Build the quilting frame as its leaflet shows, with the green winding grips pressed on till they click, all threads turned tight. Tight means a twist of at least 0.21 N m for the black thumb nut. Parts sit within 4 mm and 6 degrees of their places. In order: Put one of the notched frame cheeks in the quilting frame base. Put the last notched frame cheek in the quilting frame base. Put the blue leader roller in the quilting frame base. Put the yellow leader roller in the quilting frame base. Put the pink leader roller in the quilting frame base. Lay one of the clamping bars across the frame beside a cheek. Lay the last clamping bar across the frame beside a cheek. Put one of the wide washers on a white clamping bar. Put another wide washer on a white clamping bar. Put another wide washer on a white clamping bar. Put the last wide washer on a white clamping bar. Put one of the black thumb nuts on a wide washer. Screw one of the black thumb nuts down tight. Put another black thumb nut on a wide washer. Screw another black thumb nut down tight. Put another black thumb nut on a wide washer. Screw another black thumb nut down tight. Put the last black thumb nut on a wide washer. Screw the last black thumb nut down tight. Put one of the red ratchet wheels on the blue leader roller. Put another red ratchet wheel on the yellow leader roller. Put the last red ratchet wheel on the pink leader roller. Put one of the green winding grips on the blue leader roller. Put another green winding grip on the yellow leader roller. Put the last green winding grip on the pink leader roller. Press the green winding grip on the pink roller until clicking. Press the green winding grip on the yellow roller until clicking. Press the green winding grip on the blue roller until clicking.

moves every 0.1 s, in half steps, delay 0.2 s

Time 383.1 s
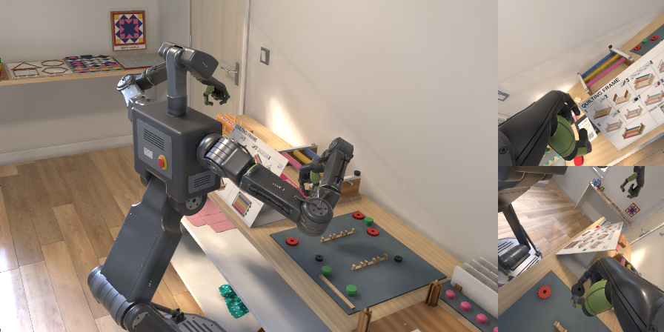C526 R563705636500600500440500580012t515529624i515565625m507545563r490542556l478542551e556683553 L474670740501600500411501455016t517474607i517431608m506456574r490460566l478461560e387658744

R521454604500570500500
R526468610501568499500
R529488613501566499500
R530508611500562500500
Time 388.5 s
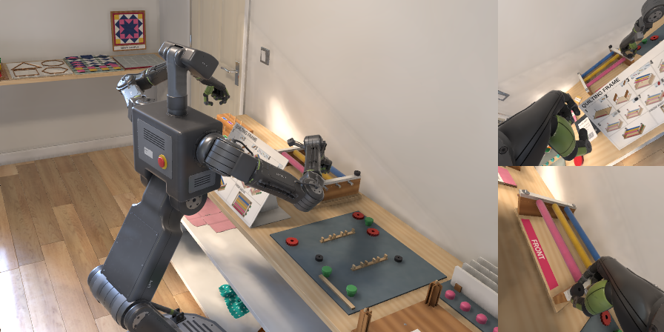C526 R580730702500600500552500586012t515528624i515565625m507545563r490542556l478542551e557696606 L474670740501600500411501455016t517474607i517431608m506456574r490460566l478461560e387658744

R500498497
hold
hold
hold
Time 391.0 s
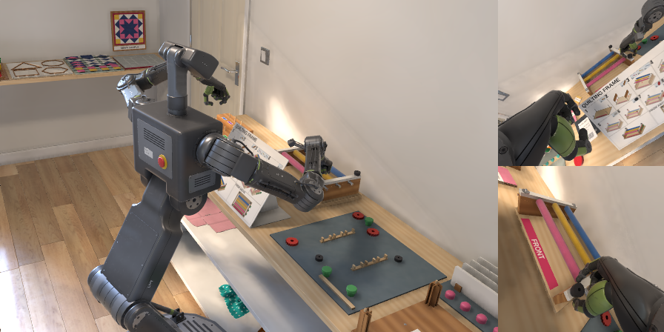C526 R581730702500600500552500586014t504527625i527566625m507545567r490541560l479541554e557696606 L474670740501600500411501455016t517474607i517431608m506456574r490460566l478461560e387658744

Rt505509499i495491498
Rt507506500r500500501
Ri496496499m500500501
Rt507503500i496496499
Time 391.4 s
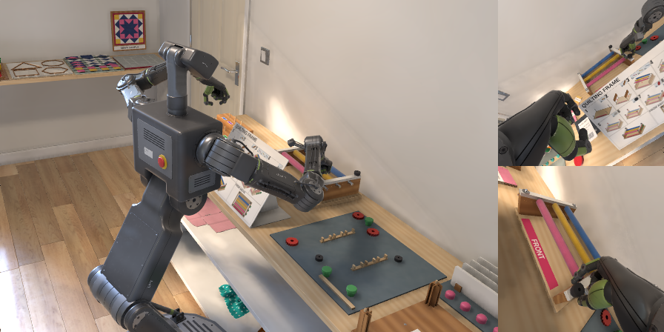C526 R580730702500600500552500586003t501534625i530559625m507545569r490541561l478541555e557696606 L474670740501600500411501455016t517474607i517431608m506456574r490460566l478461560e386658744

Rt508503499i494497498
Rt509503499i493497498r500500501
Rt511503498i493497498l500500501
Rt511505498i493496498
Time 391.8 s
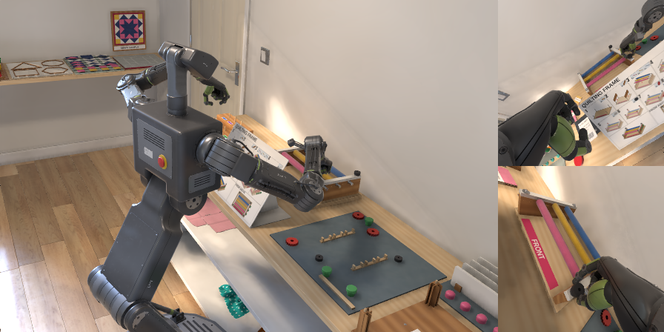C526 R580730702500600500551500586005t503532625i527560625m507545569r490541561l478541555e557696606 L474670740501600500411501455016t517474607i517431608m506456574r490460566l478461560e386658744

Rt511506498i494495498
Rt509507498i495494498
Rt505500500i497501500
Rt503498500i498503500
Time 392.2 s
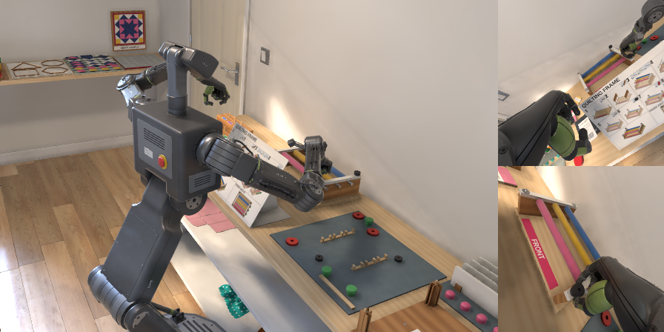C526 R581730702500600500552500586012t513528625i517564625m507545569r490541562l478541556e557696606 L474670740501600500411501455016t517474607i517431608m506456574r490460566l478461560e387658744

Rt502496500i499505500
Rt499497500i500504500
Rt492498500i507502500
Rt485503500i513497500
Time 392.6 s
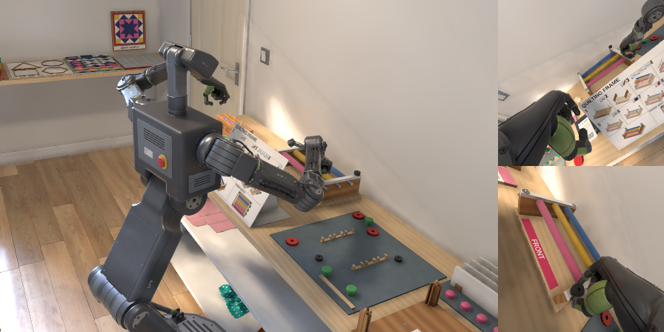C526 R580730702500600500552500586016t517525625i515568625m507545570r490541562l478541556e557696606 L474670740501600500411501455016t517474607i517431608m506456574r490460566l478461560e386658744

Rt484507500i516493500
Rt489508500i510492500
Rt497509499i503492499
Rt504509499i497492498
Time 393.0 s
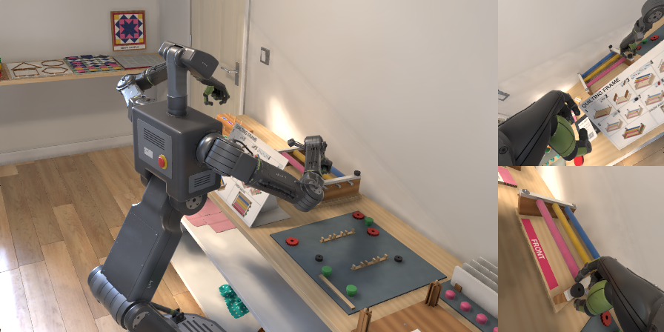C526 R581730702500600500552500586012t501528625i530565625m507545570r490541562l478541556e557696606 L474670741501600500411501455016t517474607i517431608m506456574r490460566l478461560e386658744

Rt507509499i495492498
Rt507504500i496495499
Ri496496499
Rt508503500i495497499
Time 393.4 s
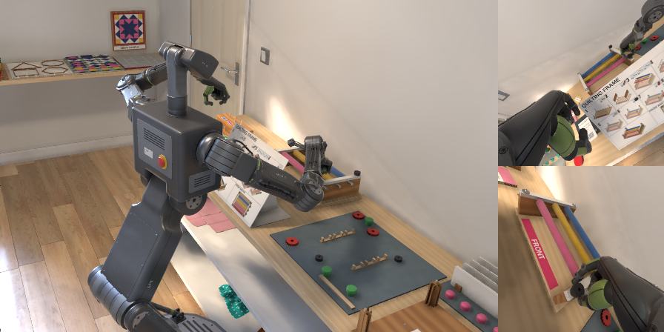C526 R581730702500600500552500586002t501534624i529559625m507545570r490541562l478541556e557696606 L474670740501600500411501455016t517474607i517431608m506456574r490460566l478461560e387658744

Rt509502499i494497498
Rt511503499i493497498
Rt512504498i493496498
Rt511505498i493495498m500500501
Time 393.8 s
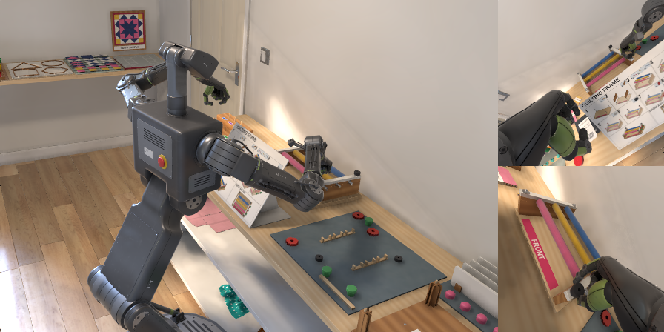C526 R580730702500600500551500586006t503532625i526561625m507545570r490541562l478541556e557696606 L474670740501600500411501455016t517474607i517431608m506456574r490460566l478461560e387658744

Rt511507498i495494498
Ri497494499
Rt505500500i498502500
Rt503497500i498504500
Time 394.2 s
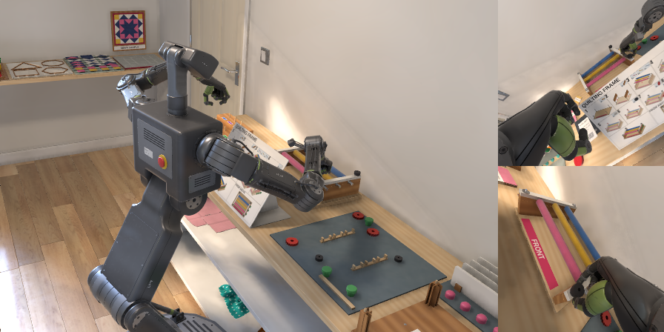C526 R581730702500600500552500586012t514527625i516564625m507545570r490541562l478541556e557696606 L474670740501600500411501455016t517474607i517431608m506456574r490460566l478461560e387658744

Rt501496500i499504500
Rt495497500i504503500
Rt488501500i511499500
Rt483506500i515495500
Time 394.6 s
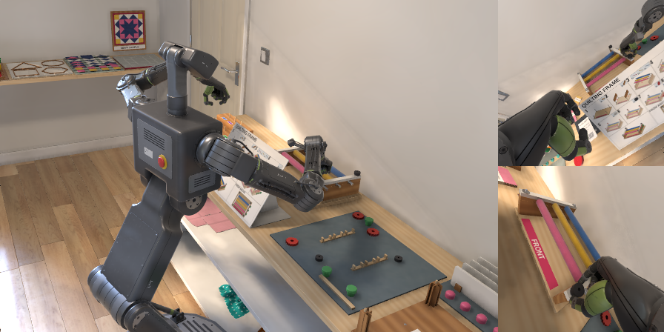C526 R580730702500600500552500586017t517524625i515568625m507545570r490541562l478541556e557696606 L474670740501600500411501455016t517474607i517431608m506456574r490460566l478461560e386658744

Rt485508500i513493500
Rt494508499i506492499
Rt502509499i499492499
Rt507509499i495491498
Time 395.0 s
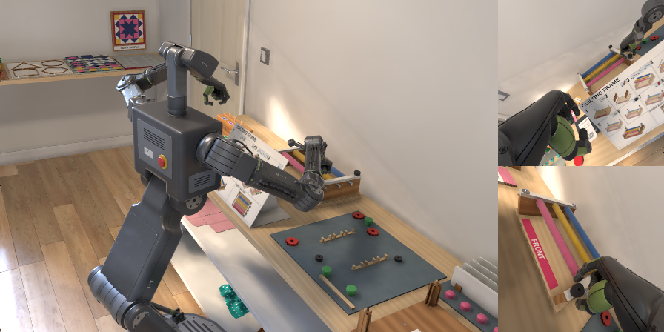C526 R581730702500600500552500586010t499529625i531563625m507545570r490541562l478541556e557696606 L474670740501600500411501455016t517474607i517431608m506456574r490460566l478461560e386658744

Rt507505500i495494499
Ri496495499
Rt507503500i495496499
Rt509503499i495497498
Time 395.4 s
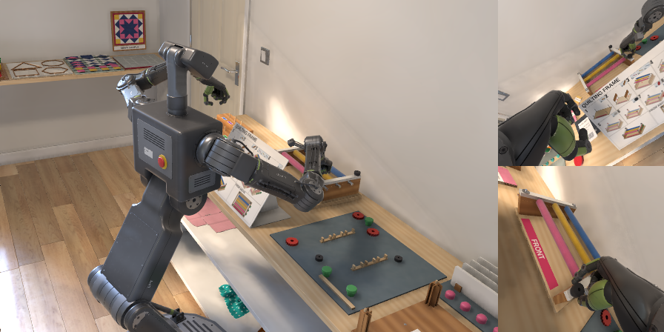C526 R580730702500600500552500586003t501534624i529559625m507545570r490541562l478541556e557696606 L474670740501600500411501455016t517474607i517431608m506456574r490460566l478461560e387658744

Rt510503499i493497498
Rt511504499i493497498
Rt512505499i493496498
Rt512506498i494495498
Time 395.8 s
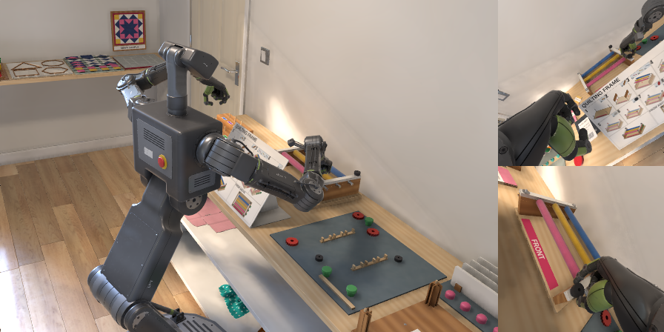C526 R580730702500600500551500586009t505530624i524563625m507545570r490541562l478541556e557696606 L474670741501600500411501455016t517474607i517431608m506456574r490460566l478461560e387658744

hold
Rt506501500i497500500
Rt504498500i499503500
Rt503496500i499504500
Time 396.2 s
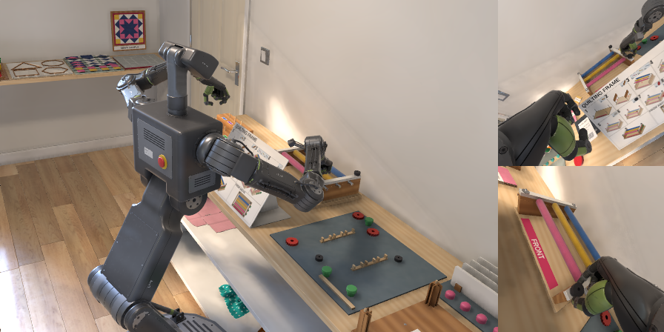C526 R581730702500600500552500586013t514527625i516565625m507545570r490541562l478541556e557696606 L474670740501600500411501455016t517474607i517431608m506456574r490460566l478461560e387658744

Rt499497500i501503500
R499498499t491500500i508501500
Rt485504500i514496500
Rt484508500i515493500
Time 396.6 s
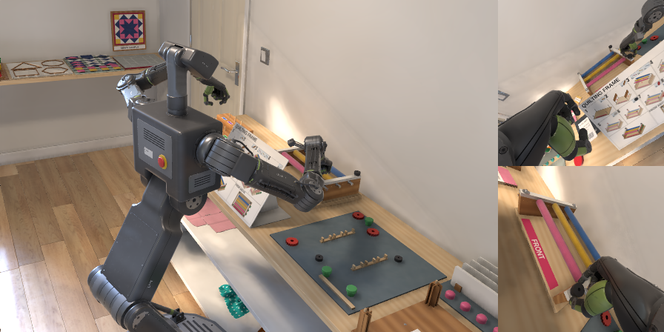C526 R580730702500600500551500586018t517524625i515569625m507545570r490541562l478541556e557696606 L474670740501600500411501455016t517474607i517431608m506456574r490460566l478461560e386658744

Rt490508499i509492499
Rt498509499i501492499
Rt505509499i496492498
Rt507508500i495492499
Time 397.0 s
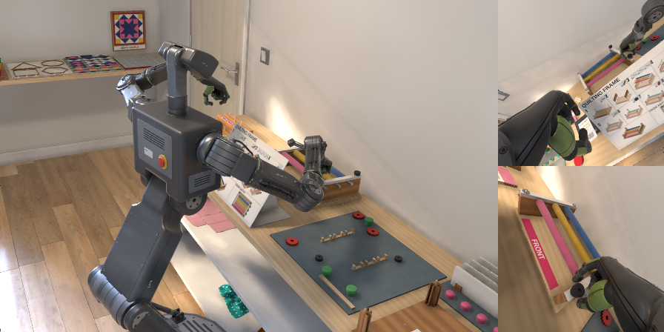C526 R580730702500600500552500586007t499531625i531562625m507545570r490541562l478541556e557696606 L474670740501600500411501455016t517474607i517431608m506456574r490460566l478461560e386658744

Rt507505500i496495499
Rt508504500i496496499
Rt509504499i495496498
Rt510503499i494497498
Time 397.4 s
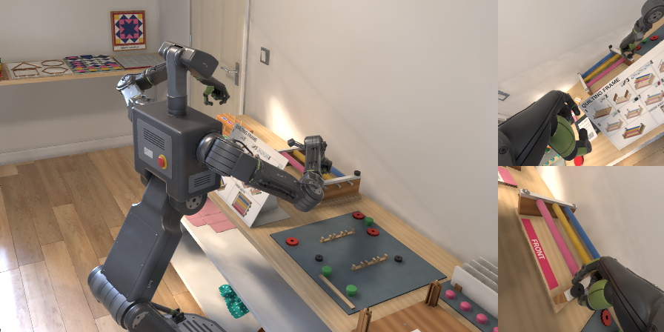C526 R580730702500600500552500586004t501533625i529560625m507545570r490541562l478541556e557696606 L474670740501600500411501455016t517474607i517431608m506456574r490460566l478461560e386658744

Rt511504499i493496498
Rt511505499i492496498
Rt511506498i493495498
Rt510507498i495494498
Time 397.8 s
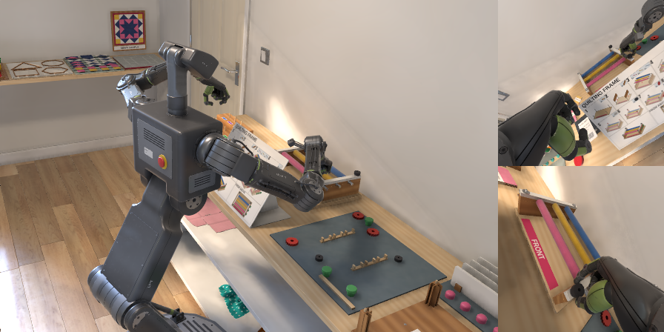C526 R581730702500600500552500586009t506529625i524563625m507545570r490541562l478541556e557696606 L474670741501600500411501455016t517474607i517431608m506456574r490460566l478461560e387658744

hold
Rt504499500i498502500
Rt503496500i499505500
Rt500496500
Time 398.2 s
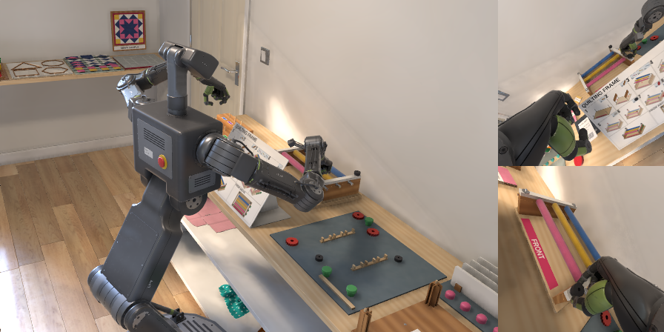C526 R581730702500600500552500586012t516528625i516565625m507545570r490541562l478541556e557696606 L474670740501600500411501455016t517474607i517431608m506456574r490460566l478461560e387658744

Rt494498500i505502500
Rt486502500i512498500
Rt483506500i515494500
Rt488508500i512492500
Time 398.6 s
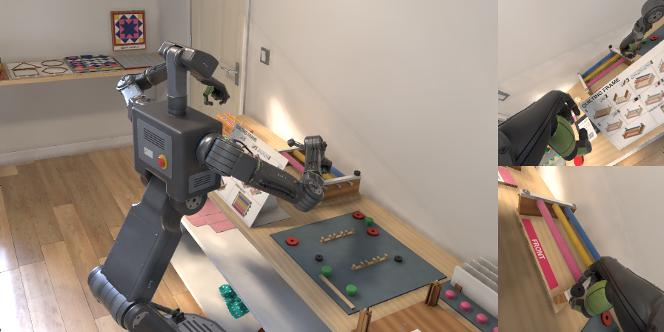C526 R580730702500600500552500586018t514524625i518569625m507545570r490541562l478541556e557696606 L474670740501600500411501455016t517474607i517431608m506456574r490460566l478461560e386658744

Rt496508499i505492499
Rt503509499i498492499
Rt506509499i495492498
Rt506505500
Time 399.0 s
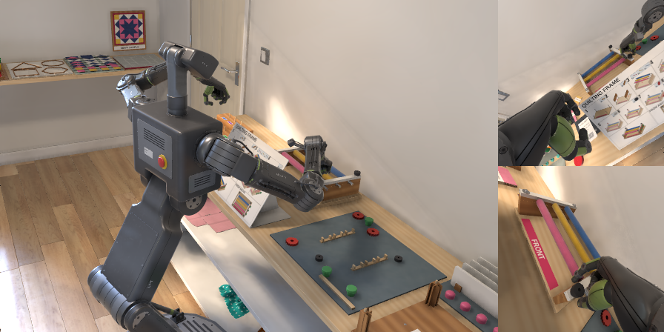C526 R580730702500600500552500586005t500532625i531560625m507545570r490541562l478541556e557696606 L474670740501600500411501455016t517474607i517431608m506456574r490460566l478461560e386658744

Rt506504500i496496499
Rt507503500i495497499
Rt509503499i494497498
Rt510503499i493497498
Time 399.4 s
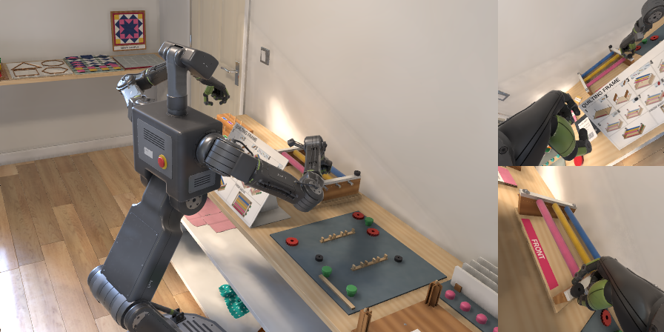C526 R580730702500600500552500586004t502533625i528559625m507545570r490541562l478541556e557696606 L474670740501600500411501455016t517474607i517431608m506456574r490460566l478461560e387658744

Rt511504498i493497498
Rt511505498i493496498
Rt510506498i494495498
Rt509507498
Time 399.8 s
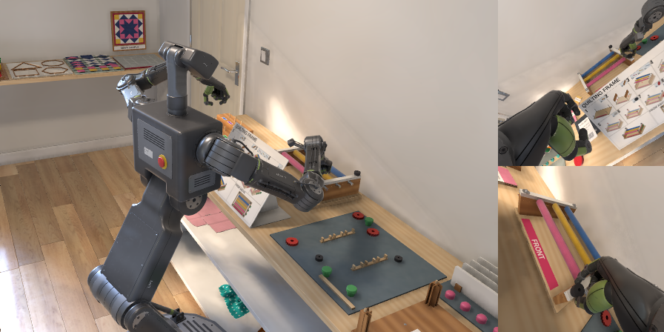C526 R580730702500600500551500586010t508529625i522563625m507545570r490541562l478541556e557696606 L474670741501600500411501455016t517474607i517431608m506456574r490460566l478461560e387658744

Rt505500500i498501500
Rt503497500i499504500
Rt501496500i499505500
Rt497497500i503504500
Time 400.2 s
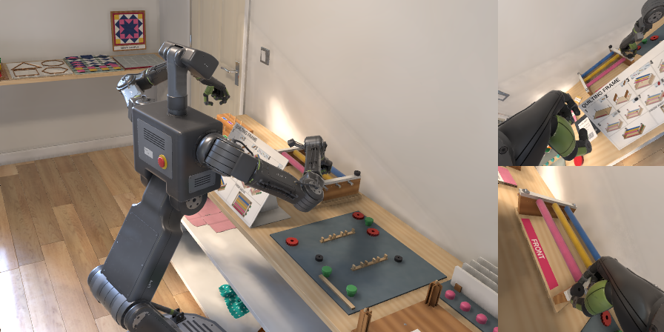C526 R581730702500600500552500586013t516527625i515565625m507545570r490541562l478541556e557696606 L474670740501600500411501455016t517474607i517431608m506456574r490460566l478461560e387658744

Rt489500500i509500500
Rt484505500i515495500
Rt484508500i514493500
Rt492508500i508492500
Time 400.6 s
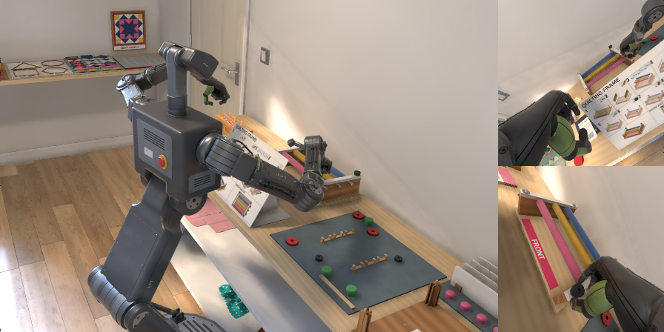C526 R580730702500600500552500586018t510524625i521569625m507545570r490541562l478541556e557696606 L474670740501600500411501455016t517474607i517431608m506456574r490460566l478461560e386658744

Rt500509499i500492499
Rt506509499i495491498
Rt507506500
Rt507504500
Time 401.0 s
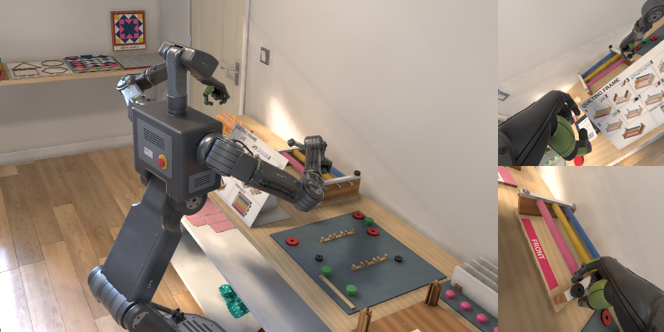C526 R580730702500600500552500586003t500534625i530559625m507545570r490541562l478541556e557696606 L474670740501600500411501455016t517474607i517431608m506456574r490460566l478461560e386658744

Rt507503500i496496499
Rt509503499i495497499
Rt510503499i493498498
Rt511503499i493497498
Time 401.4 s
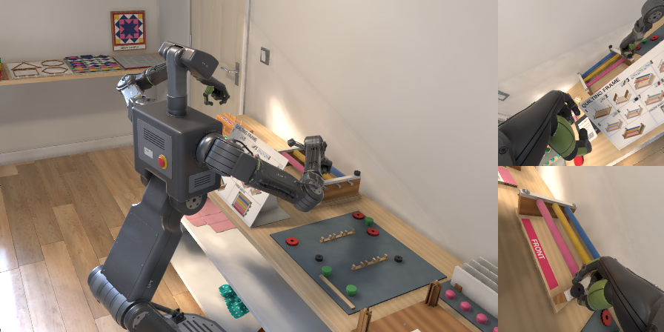C526 R580730702500600500552500586005t503532625i527560625m507545570r490541562l478541556e557696606 L474670740501600500411501455016t517474607i517431608m506456574r490460566l478461560e387658744

Rt512504498i493496498
Rt511506498i493495498
Rt510507498
Rt506501500i497500500
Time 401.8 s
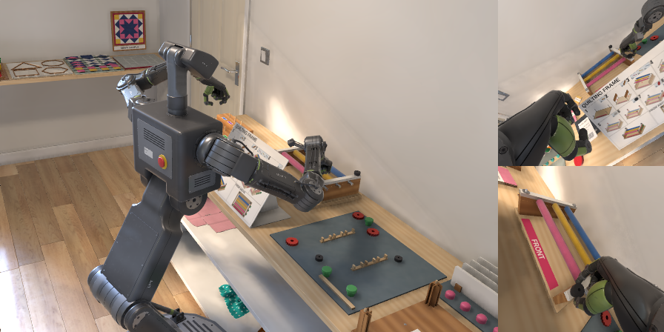C526 R580730702500600500551500586012t512528625i518564625m507545570r490541562l478541556e557696606 L474670740501600500411501455016t517474607i517431608m506456574r490460566l478461560e387658744

Rt504499500i499503500
Rt503496500i499505500
Rt499497500i500504500
Rt492498500i506502500
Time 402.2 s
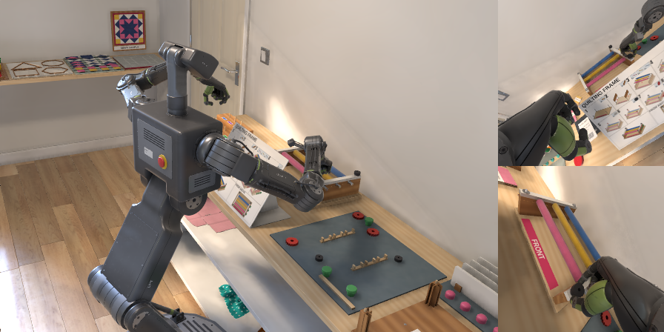C526 R580730702500600500552500586015t517526625i515567625m507545570r490541562l478541556e557696606 L474670740501600500411501455016t517474607i517431608m506456574r490460566l478461560e386658744

Rt485503500i513497500
Rt483507500i515493500
Rt489508500i511492500
Rt497509499i503492499
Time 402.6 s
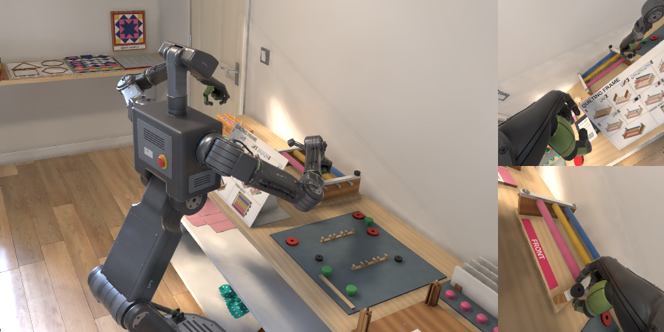C526 R580730702500600500552500586015t504526625i527567625m507545570r490541562l478541556e557696606 L474670741501600500411501455016t517474607i517431608m506456574r490460566l478461560e386658744

Rt504509499i497492499
Rt507509499i495492498
Rt507505500i496495499
Rt507504500i496496499
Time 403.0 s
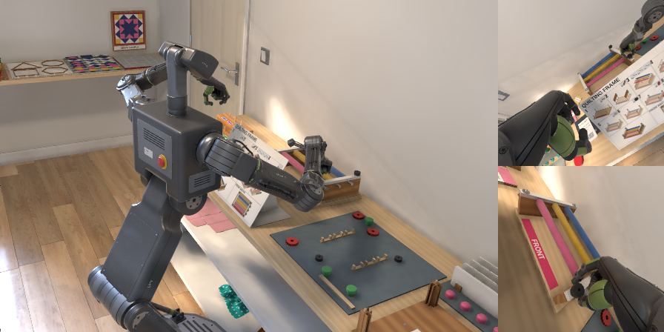C526 R580730702500600500552500586003t501534624i529559625m507545570r490541562l478541556e557696606 L474670740501600500411501455016t517474607i517431608m506456574r490460566l478461560e387658744

Rt508503499i495496498
Rt509503499i494497498
Rt510503499i493497498
Rt512504499i493496498
Rt512506498i493495498
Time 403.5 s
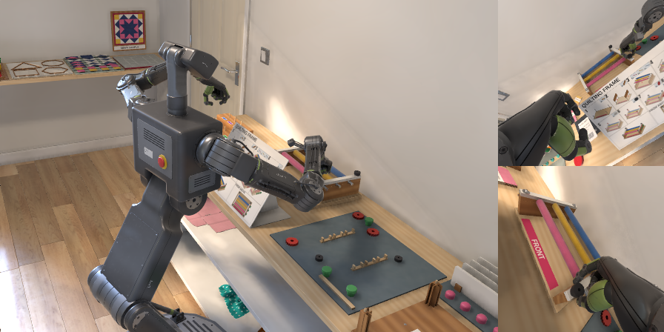C526 R580730702500600500552500586008t504531624i525562625m507545570r490541562l478541556e557696606 L474670741501600500411501455016t517474607i517431608m506456574r490460566l478461560e387658744

Rt511507498i495494498
Rt509508498
Rt505500500i498501500
Rt503497500i498504500
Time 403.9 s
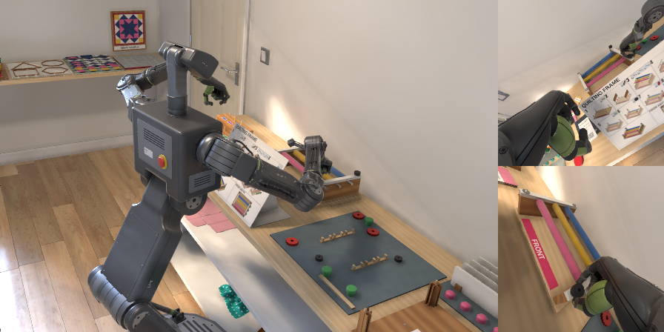C526 R580730702500600500551500586013t514527625i516565625m507545570r490541562l478541556e557696606 L474670740501600500411501455016t517474607i517431608m506456574r490460566l478461560e387658744

Rt501496500i499505500
Rt495497500i504503500
R500500497t488501500i511499500
Rt483506500i515495500
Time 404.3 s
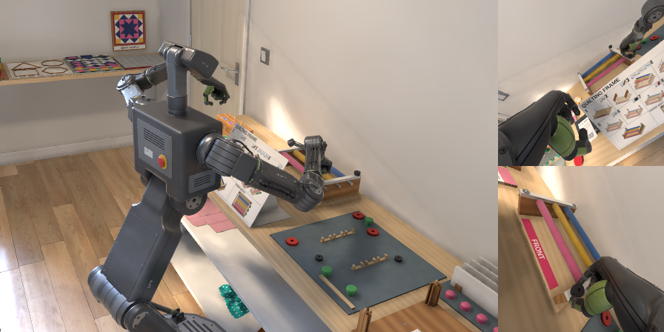C526 R580730702500600500552500586018t517524625i515569625m507545570r490541562l478541556e557696606 L474670740501600500411501455016t517474607i517431608m506456574r490460566l478461560e386658744

Rt485508500i513493500
Rt494508500i506492500
Rt502509499i499492499
Rt507509499i495491498
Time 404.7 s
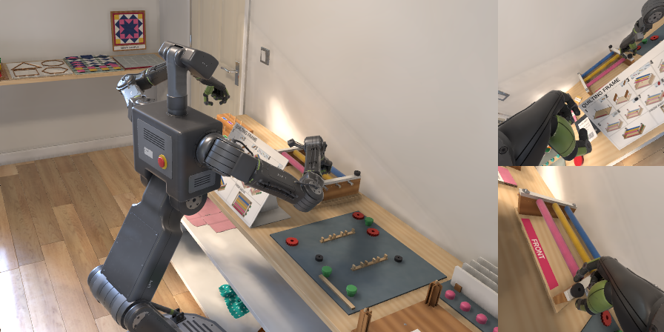C526 R580730702500600500552500586010t499529625i531564625m507545570r490541562l478541556e557696606 L474670740501600500411501455016t517474607i517431608m506456574r490460566l478461560e386658744

Rt507506500
Rt507504500i496495499
Rt507504499i495496498
Rt508503499i494497498
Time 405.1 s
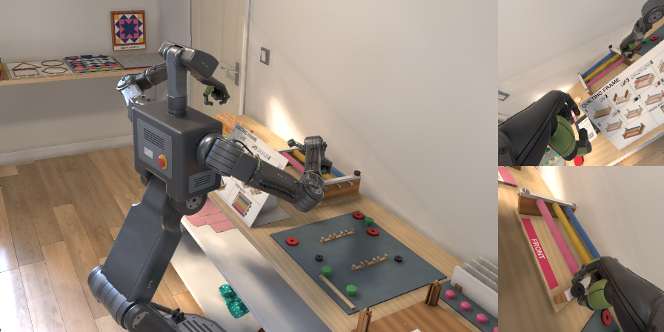C526 R580730702500600500552500586004t502533625i529559625m507545570r490541562l478541556e557696606 L474670740501600500411501455016t517474607i517431608m506456574r490460566l478461560e387658744

Rt510503499i493497498
Rt511504499i493496498
Rt512505498i493496498
Rt511506498i493495498
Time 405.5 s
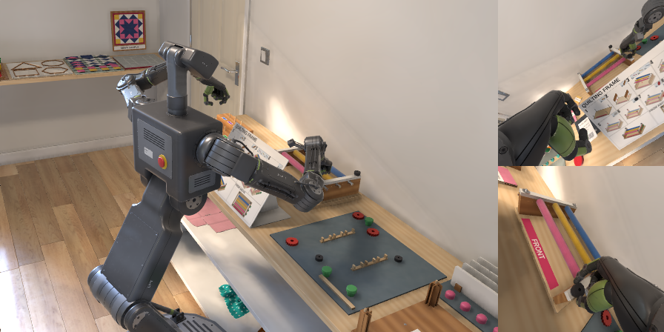C526 R580730702500600500551500586009t505530625i524563625m507545570r490541562l478541556e557696606 L474670741501600500411501455016t517474607i517431608m506456574r490460566l478461560e386658744

Rt510508498
Rt505501500i497500500
Rt503498500i499503500
Rt502496500i499505500
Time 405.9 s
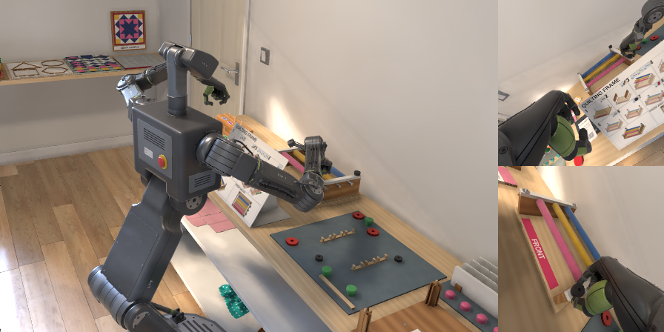C526 R580730702500600500551500586013t515527625i515565625m507545570r490541562l478541556e557696606 L474670740501600500411501455016t517474607i517431608m506456574r490460566l478461560e386658744

Rt498497500i502503500
Rt491499500i508501500
Rt484504500i514496500
Rt484507500i515493500
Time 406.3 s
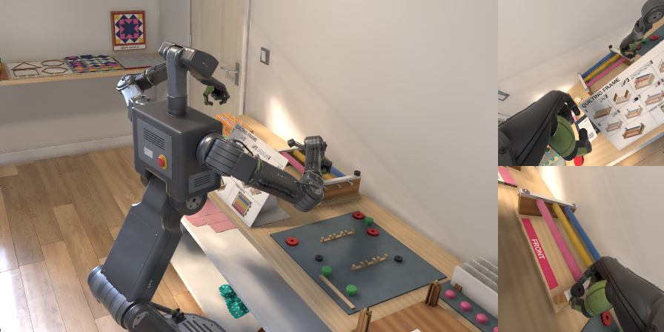C526 R580730702500600500552500586018t517524625i515569625m507545570r490541562l478541556e557696606 L474670740501600500411501455016t517474607i517431608m506456574r490460566l478461560e386658744

Rt490508500i509492500
Rt499509499i502492499
Rt505509499i496492498
Rt507508499i495492498
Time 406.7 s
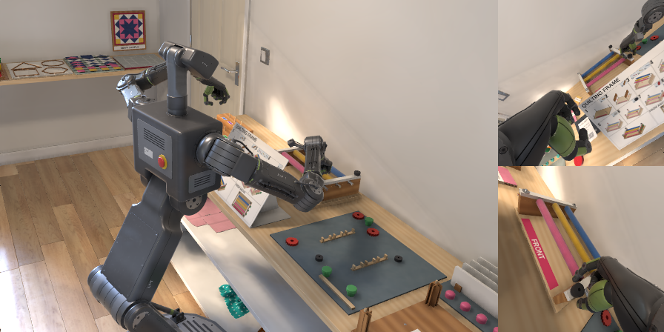C526 R580730702500600500552500586010t499529625i531563625m507545570r490541562l478541556e557696606 L474670740501600500411501455016t517474607i517431608m506456574r490460566l478461560e386658744

Rt507505500i496495499
Rt507504500i496496499
Rt508503499i494497498
Rt510503499i494497498
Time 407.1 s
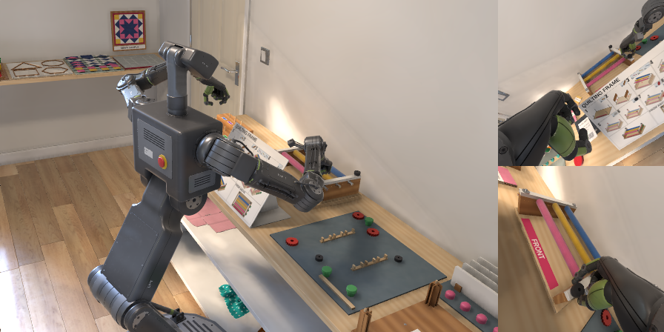C526 R580730702500600500552500586004t502533625i529559625m507545570r490541562l478541556e557696606 L474670740501600500411501455016t517474607i517431608m506456574r490460566l478461560e387658744

Rt511503499i493497498
Rt512505498i493496498
Rt512506498i493495498
Rt510507498i494494498
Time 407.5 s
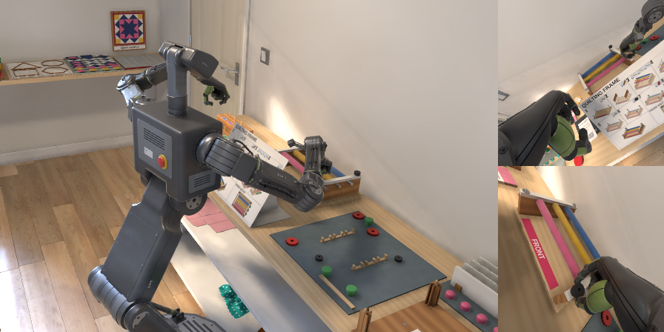C526 R580730702500600500551500586011t508529625i521564625m507545570r490541562l478541556e557696606 L474670740501600500411501455016t517474607i517431608m506456574r490460566l478461560e387658744

Ri497493499
Rt504499500i498502500
Rt503497500i499505500
Rt501496500
